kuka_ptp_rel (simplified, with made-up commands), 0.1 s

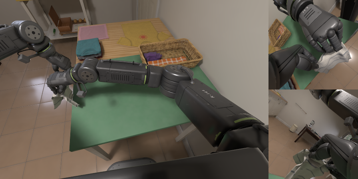R joints 67 0 -82 81 76 -29 -11, 439 274 959, 6 47 -88, 9 88 47, 0, tips 11 31 105, 18 41 105, 3 43 106, -10 38 102, -23 40 92. L joints 93 50 -98 85 104 -78 -60, 526 269 959, 3 39 -92, 6 92 40, 0, tips 12 -29 106, 19 -42 105, 3 -42 106, -11 -38 102, -23 -40 92. Torso joints 713. Base. Head -8 55. Camera 116 -2 1373, 57 -8 -82, -14 -99 1

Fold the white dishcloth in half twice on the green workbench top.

R: PTP_REL {A1 0.10, A2 -0.29, A3 -0.16, A4 0.20, A5 -0.97, A6 -0.08, A7 1.02}
L: PTP_REL {A1 0.09, A2 0.70, A3 0.05, A4 0.74, A5 -0.02, A6 0.09, A7 0.02}
SET_base({forward 1.1, left -0.5, turn_left -0.09})
